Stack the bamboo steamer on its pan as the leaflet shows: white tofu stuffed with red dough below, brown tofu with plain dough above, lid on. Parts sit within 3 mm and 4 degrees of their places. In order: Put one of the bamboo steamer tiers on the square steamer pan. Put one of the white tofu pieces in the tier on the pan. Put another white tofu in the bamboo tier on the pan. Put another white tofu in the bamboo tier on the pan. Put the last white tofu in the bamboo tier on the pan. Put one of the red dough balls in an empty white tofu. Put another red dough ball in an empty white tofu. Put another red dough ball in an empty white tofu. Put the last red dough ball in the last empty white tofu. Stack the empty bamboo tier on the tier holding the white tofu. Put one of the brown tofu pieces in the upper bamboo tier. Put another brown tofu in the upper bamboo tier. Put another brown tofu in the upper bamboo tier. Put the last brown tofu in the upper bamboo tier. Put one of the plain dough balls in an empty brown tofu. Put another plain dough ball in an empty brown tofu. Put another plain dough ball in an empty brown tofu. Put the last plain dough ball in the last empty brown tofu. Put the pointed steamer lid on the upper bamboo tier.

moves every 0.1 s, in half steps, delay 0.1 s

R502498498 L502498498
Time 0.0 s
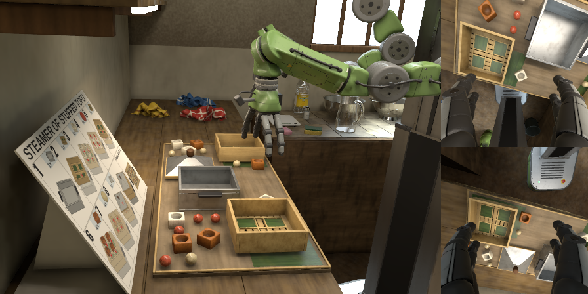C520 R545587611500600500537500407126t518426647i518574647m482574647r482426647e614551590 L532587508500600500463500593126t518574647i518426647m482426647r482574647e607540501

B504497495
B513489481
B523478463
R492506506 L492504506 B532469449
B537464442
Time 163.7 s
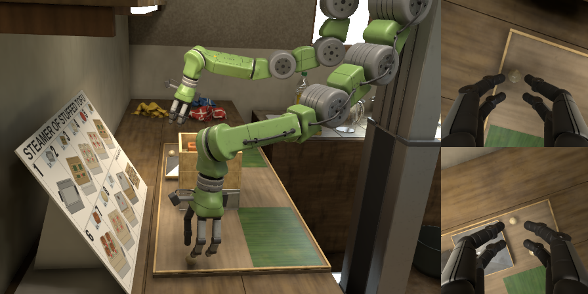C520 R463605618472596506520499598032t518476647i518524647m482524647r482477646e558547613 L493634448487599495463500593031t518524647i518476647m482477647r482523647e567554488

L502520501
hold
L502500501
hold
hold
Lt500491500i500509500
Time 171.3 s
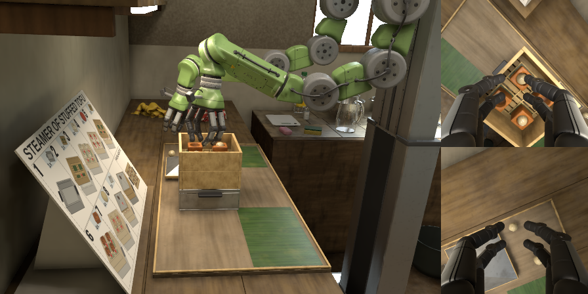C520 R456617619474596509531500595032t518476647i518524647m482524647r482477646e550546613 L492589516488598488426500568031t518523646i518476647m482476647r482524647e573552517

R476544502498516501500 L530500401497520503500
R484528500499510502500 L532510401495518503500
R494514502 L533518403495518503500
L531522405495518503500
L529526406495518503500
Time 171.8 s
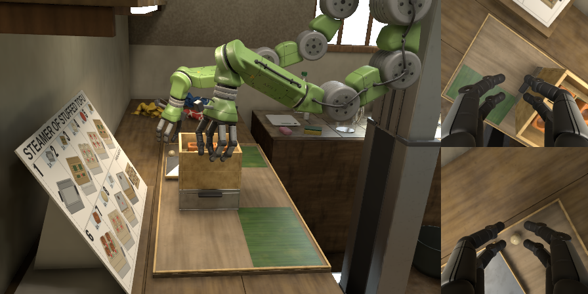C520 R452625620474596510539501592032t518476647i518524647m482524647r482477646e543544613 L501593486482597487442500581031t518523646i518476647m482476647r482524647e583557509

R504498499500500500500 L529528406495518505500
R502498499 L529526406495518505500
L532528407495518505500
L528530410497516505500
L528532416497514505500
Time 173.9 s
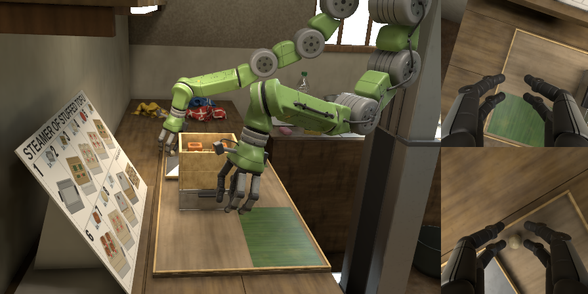C520 R454635619475596511540500592032t518476647i518524647m482524647r482477646e541545612 L510605453473596488461500592031t518523646i518476647m482476647r482524647e591562500

hold
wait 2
Rm500491500r500509500
hold
hold
Rm500494500r500505500
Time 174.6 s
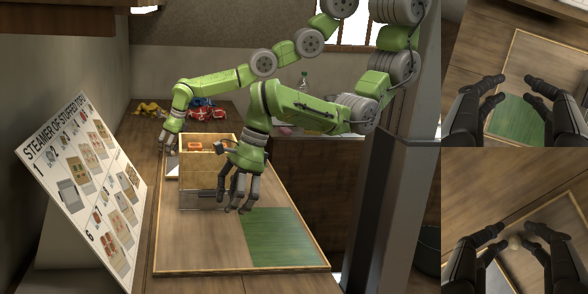C520 R454635619475596511540500592032t518476647i518524647m482518647r482482647e541546612 L510605453473596488461500592031t518523646i518476647m482476647r482524647e591562500

Rm500491499r500508499
Rm500488497r500511498
Rm500486496r500513497
Rm500484494r500515495
Rr500517494
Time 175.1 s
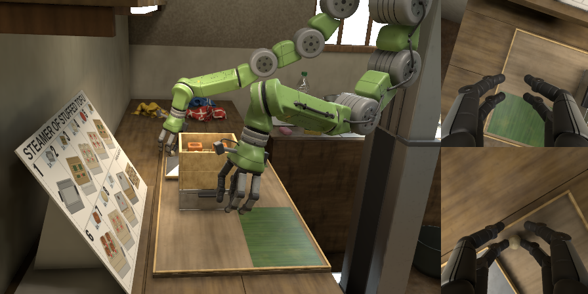C520 R454635619475596511540500592032t518476647i518524647m482517648r482483648e541545612 L510605453473596488461500592031t518523646i518476647m482476647r482524647e591562500

hold
hold
R504490499
R505474497
R509454487500502500500
R518438475
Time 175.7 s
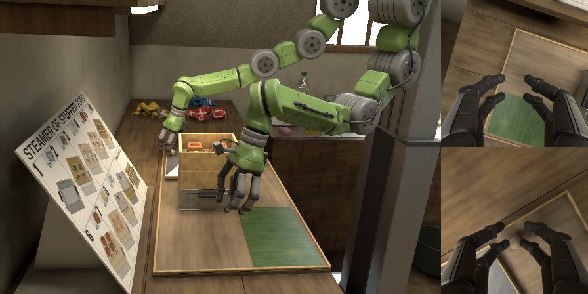C520 R454630618475596511540500592032t518476647i518524647m482517648r482484648e545546611 L510605453473596488461500592031t518523646i518476647m482476647r482524647e591562500

R529432451500504500500
R538432432500506500500
R542436423499506498500
R543440419499508498500
R544442416499508498500
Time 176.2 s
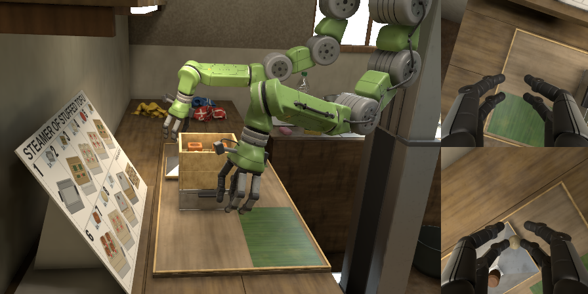C520 R463614603475596512544500590032t518476647i518524647m482517648r482484648e556548605 L511605453473596488461500592031t518523646i518476647m482476647r482524647e591562500

R545446418499508498500
R545446418499506498500
R546444416499506498500
R546444416499508498500
R547444418501508498500
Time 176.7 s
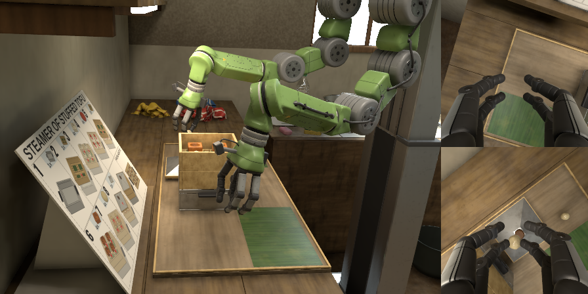C520 R475599580476596514550500587032t518476647i518524647m482517648r482484648e563546597 L510605453473596488461500592031t518523646i518476647m482476647r482524647e591562500

R547444418501508498500
R546448416499508498500
R547460411500508500500
R551474408500508500500
R553488408499508498500
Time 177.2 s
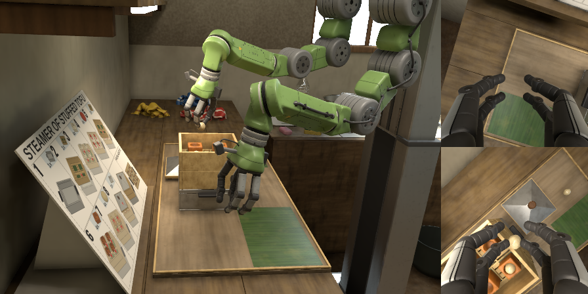C520 R488586556477596516556500583032t518476647i518524647m482517648r482484648e566541586 L510606452473596488461500592031t518523646i518476647m482476647r482524647e591562500

R553496408499508498500
R550498406498506501500
R550500413498506501500
R540500432498506499500
R527502454498504499500
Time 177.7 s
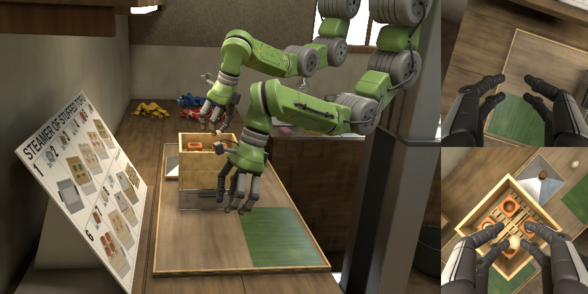C520 R502586529479596518562499578032t518476647i518524647m482517648r482484648e567538574 L510606452473596488461500592031t518523646i518476647m482476647r482524647e591562500

R515502478
hold
hold
hold
hold
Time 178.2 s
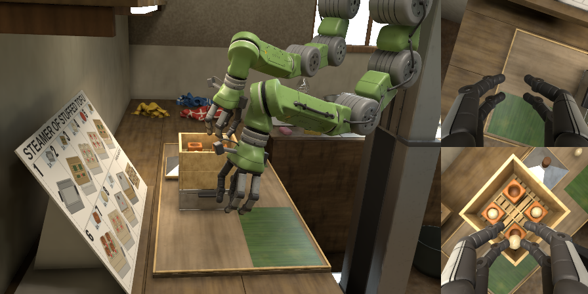C520 R503586526479596517563500578032t518476647i518524647m482517648r482484648e568538573 L510605453473596488461500592031t518523646i518476647m482476647r482524647e591562500

hold
R501516504
R501532504
R502540506
R501538504
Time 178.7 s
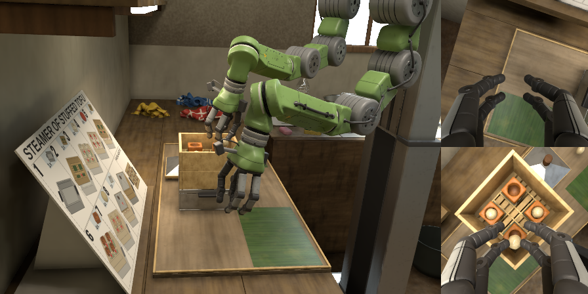C520 R503592526479596517563500578032t518476647i518524647m482517648r482484648e568540573 L510606452473596488461500592031t518523646i518476647m482476647r482524647e591562500

R501528504
R502516501
hold
R503502503501500502500
hold
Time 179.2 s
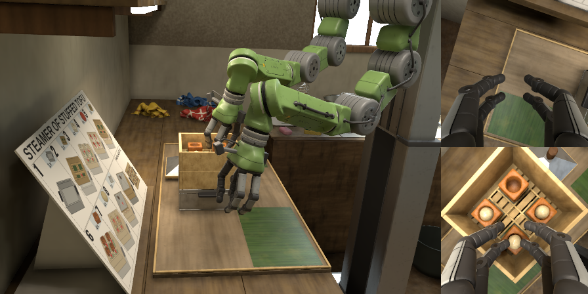C520 R503597527479596517563500578032t518476647i518524647m482517648r482484648e568543573 L510606452473596488461500592031t518523646i518476647m482476647r482524647e591562500

hold
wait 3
R501496504
hold
hold
hold
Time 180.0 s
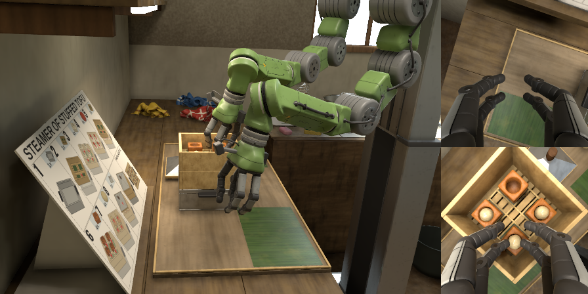C520 R503597527478596518563500578032t518476647i518524647m482517648r482484648e568543573 L510605452473596488461500592031t518523646i518476647m482476647r482524647e591562500

R502500501
R502500499499500498500
hold
hold
R503500503
hold
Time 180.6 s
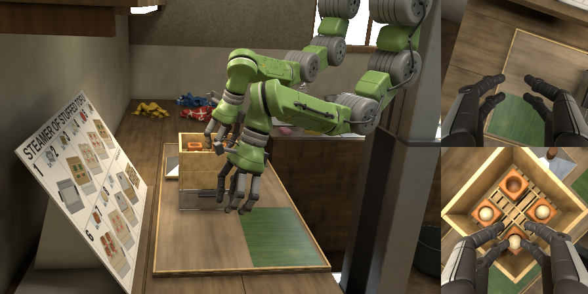C520 R503597527479596517563499578032t518476647i518524647m482517648r482484648e568542573 L510606452473596488461500592031t518523646i518476647m482476647r482524647e591562500

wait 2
Rm500511500r500489500
Rm500511499
Rr500490499
Rm500506500r500489500
Rm500500501r500496500
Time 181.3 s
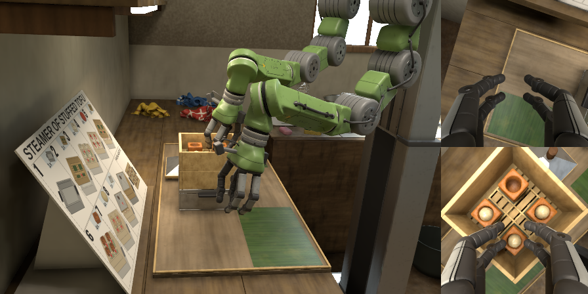C520 R503597527479596517563500578032t518476647i518524647m482527647r482473647e568542573 L510606452473596488461500592031t518523646i518476647m482476647r482524647e591562500

Rm500498500r500501500
Rm500497499r500505499
Rr500505499
hold
Rr500501500
hold
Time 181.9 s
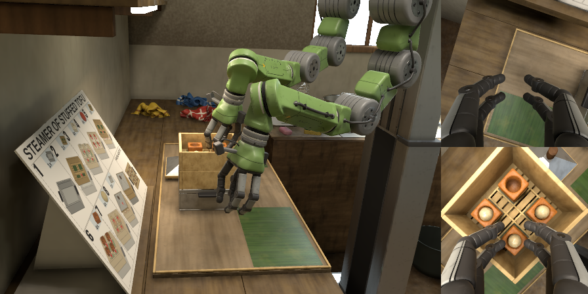C520 R503597527479596517563499578032t518476647i518524647m482524647r482476647e568542573 L510606452473596488461500592031t518523646i518476647m482476647r482524647e591562500

hold
R501482504
R501466510
R499458529
R499458550499500498500
R494472574
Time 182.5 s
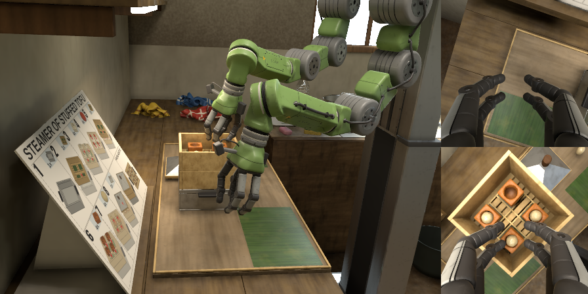C520 R502588534479596516563500578032t518476647i518524647m482524647r482476647e569541577 L510606452473596488461500592031t518523646i518476647m482476647r482524647e591562500

R491490593497500497500
R489498602
R490500604499500496500
R489506602
R491516600499500496500
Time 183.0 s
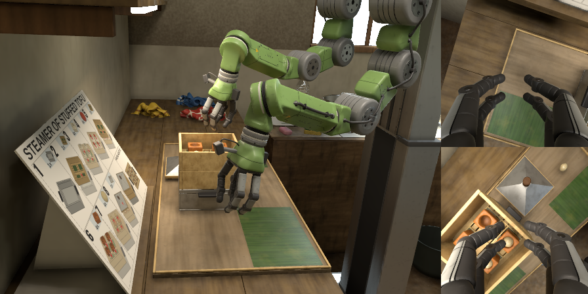C520 R500588558482597514562500578032t518476647i518524647m482524647r482476647e573544592 L510605453473596488461500592031t518523646i518476647m482476647r482524647e591561500

R492530595
R491542593499500498500
R493548591499500498500
R492550589499500498500
R492550589499500498500
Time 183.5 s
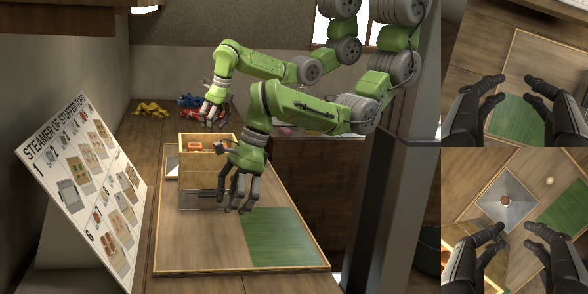C520 R496601586485598512562500578032t518476647i518524647m482524647r482476647e578551603 L510605452473596488461500592031t518523646i518476647m482476647r482524647e591561500

R492550589498500499500
R492548589498500499500
R492548589499500498500
R492548587499500498500
R492548587
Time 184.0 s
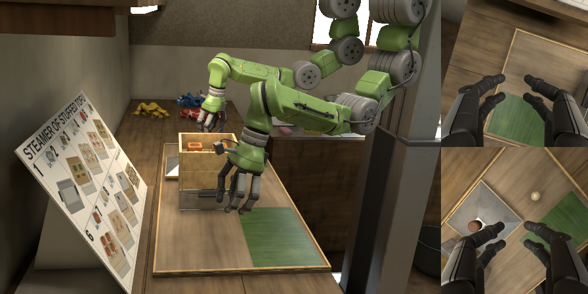C520 R494613608487599510562500578032t518476647i518524647m482524647r482476647e579555609 L510605453473596488461500592031t518523646i518476647m482476647r482524647e591562500

R493550584500500500500
R493550578498500499500
R497542559
R497530538
R500514516
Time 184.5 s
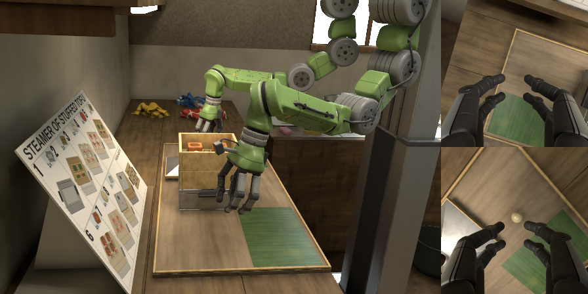C520 R492626626489599509562500578032t518476647i518524647m482524647r482476647e576558614 L510605453473596488461500592031t518523646i518476647m482476647r482524647e591562500

R502502506
hold
hold
R502500499
hold
R502500499
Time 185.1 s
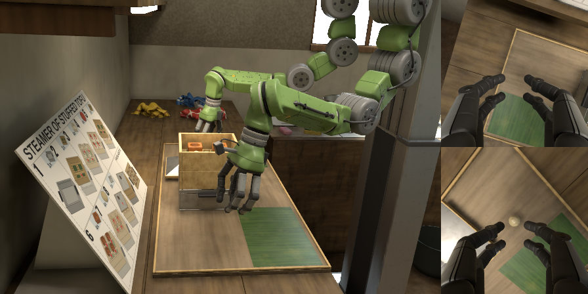C520 R492626626488599509562500578032t518476647i518524647m482524647r482476647e576558614 L510605453473596488461500592031t518523646i518476647m482476647r482524647e591562500

R501500498
hold
hold
hold
R502524501
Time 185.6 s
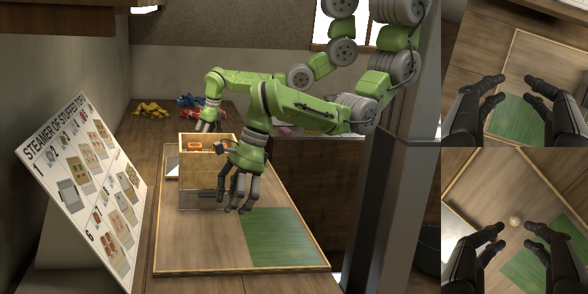C520 R492627626488599509562500578032t518476647i518524647m482524647r482476647e576558614 L510605453473596488461500592031t518523646i518476647m482476647r482524647e591562500

R504548501
R502548501500500500500
R501536502
R502520501
hold
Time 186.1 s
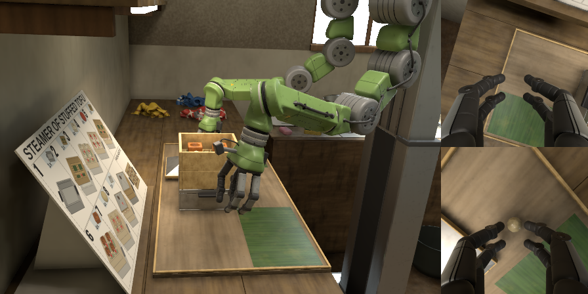C520 R492637626489599509562500578032t518476647i518524647m482524647r482476647e575561614 L510605453473596488461500592031t518523646i518476647m482476647r482524647e591562500

hold
hold
hold
R500500500
Rt500509500i500491500
hold
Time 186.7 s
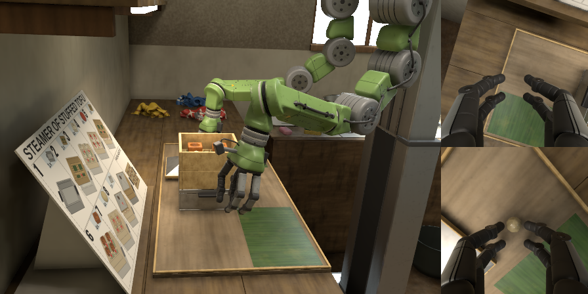C520 R492637626488599509562500578029t518478647i518523647m482524647r482476647e575561614 L510605453473596488461500592031t518523646i518476647m482476647r482524647e591562500

Ri500492500
Rt501505499i500494500
Rt501507498i500490498
Rt501509497i500487497
Rt500511496i500484495
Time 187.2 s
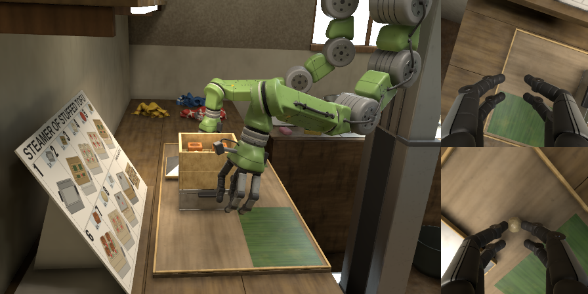C520 R492637626488599509562500578019t519483647i518518648m482524647r482476647e575561614 L510605453473596488461500592031t518523646i518476647m482476647r482524647e591561500

Rt500513495i500482493
Rt499514495i500481493
hold
hold
R502488501
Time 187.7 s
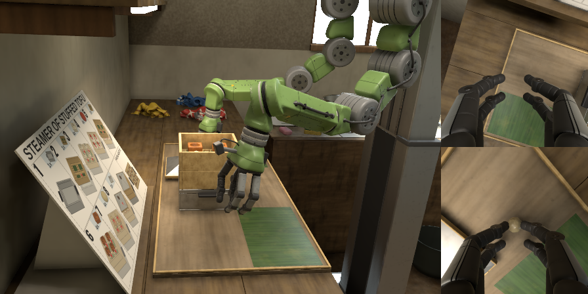C520 R492637626488599509562500578017t518485647i518518648m482524647r482476647e575561614 L510605453473596488461500592031t518523646i518476647m482476647r482524647e591561500

R504474499
R503456487
R501442473
R500436451
R496436431
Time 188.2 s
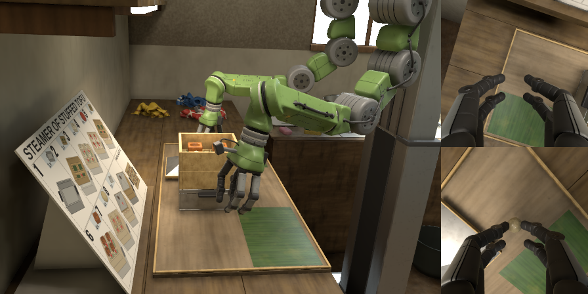C520 R492625620488599509562500578017t518485647i518518648m482524647r482476647e577558612 L510605453473596488461500592031t518523646i518476647m482476647r482524647e591561500

R495438419
R496440414
R496442414
R496446412
R497448410
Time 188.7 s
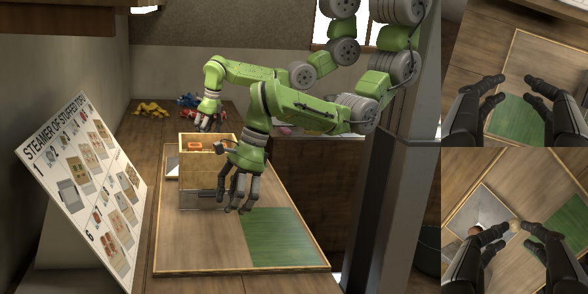C520 R491609596488599510562500578017t518485647i518518648m482524647r482476647e574553606 L510605453473596488461500592031t518523646i518476647m482476647r482524647e591561500

R498448412
R496446412499502498500
R498448412
R498446412
R498448412
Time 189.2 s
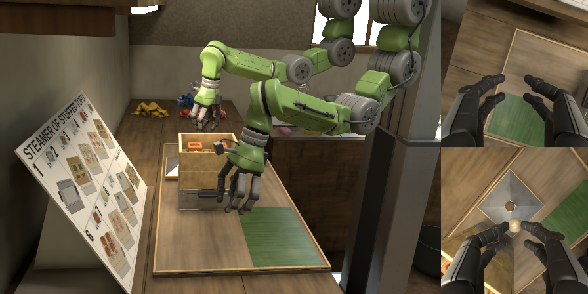C520 R490595572489599510563499578017t518485647i518518648m482524647r482476647e567546596 L510605452473596488461500592031t518523646i518476647m482476647r482524647e591562500

R497456410
R496466406
R496478404
R497490408
R500498428
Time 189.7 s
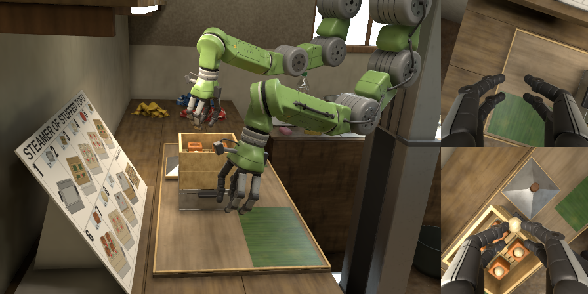C520 R488587548489599510563498578017t518485647i518518648m482524647r482476647e558538582 L510605452473596488461500592031t518523646i518476647m482476647r482524647e591562500

R500502452
R501502479
hold
hold
hold
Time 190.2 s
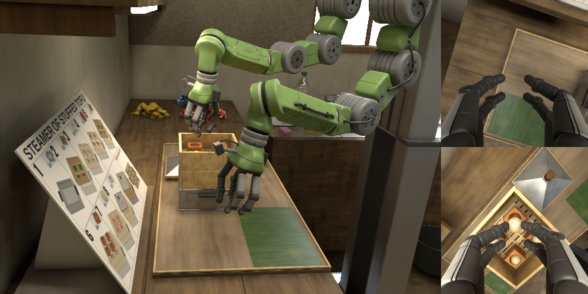C520 R488588538489599510563499578017t518485647i518518648m482524647r482476647e557536578 L510605452473596488461500592031t518523646i518476647m482476647r482524647e591562500

hold
hold
hold
hold
hold
